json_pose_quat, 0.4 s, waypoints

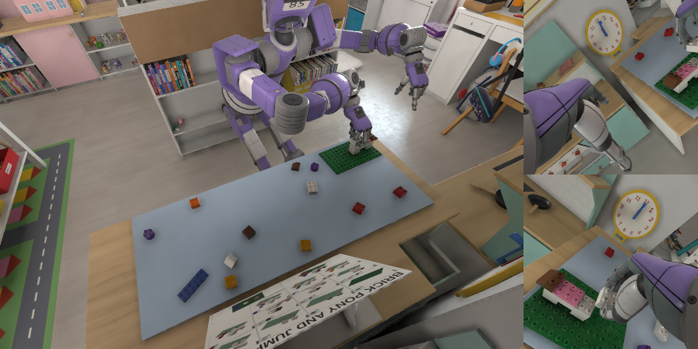R 478 35 107, 0 0 -100, 98 -22 0, 25, tips 14 25 124, 24 65 126, 6 66 125, -10 43 56. L 500 311 162, 0 0 -100, -90 43 0, 71, tips 15 12 123, 15 -104 124, 6 -44 74, -10 -41 66. Base. Camera 789 -665 753, -51 38 -77, 65 76 -5
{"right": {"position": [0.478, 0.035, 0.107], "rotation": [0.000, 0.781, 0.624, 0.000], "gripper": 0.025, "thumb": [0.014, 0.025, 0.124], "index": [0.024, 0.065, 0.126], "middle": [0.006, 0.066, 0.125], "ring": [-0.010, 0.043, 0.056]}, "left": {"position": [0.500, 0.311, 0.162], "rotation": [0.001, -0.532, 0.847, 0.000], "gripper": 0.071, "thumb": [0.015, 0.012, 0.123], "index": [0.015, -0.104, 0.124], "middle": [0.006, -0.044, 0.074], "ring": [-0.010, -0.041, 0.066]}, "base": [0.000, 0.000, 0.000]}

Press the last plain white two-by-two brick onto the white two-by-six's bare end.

{"right": {"position": [0.473, 0.051, 0.086], "rotation": [0.000, 0.800, 0.600, 0.000], "gripper": 0.010, "thumb": [0.019, 0.057, 0.113], "index": [0.021, 0.046, 0.120], "middle": [0.006, 0.051, 0.119], "ring": [-0.010, 0.042, 0.057]}, "left": {"rotation": [0.001, -0.532, 0.847, -0.001], "index": [0.015, -0.106, 0.124]}}
